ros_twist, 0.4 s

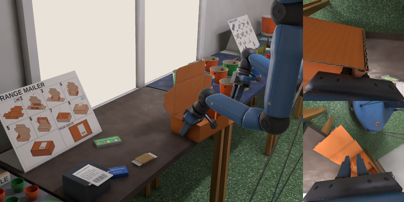R 390 -217 859, 7 39 -92, -84 52 16, 21. L 487 97 784, 49 -7 -87, 14 99 0, 13. Base. Camera -217 1376 1513, 53 -76 -37, -82 -57 1

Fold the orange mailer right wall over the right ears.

right_twist: {linear: {x: -0.087, y: -0.173, z: -0.061}, angular: {x: 0.94, y: 0.25, z: -1.49}}
right_gripper: {position: 0.000}
left_twist: {linear: {x: 0.000, y: 0.000, z: 0.000}, angular: {x: 0.00, y: 0.00, z: 0.00}}
left_gripper: {position: 0.004}
cmd_vel: {linear: {x: 0.000, y: 0.000}, angular: {z: 0.000}}
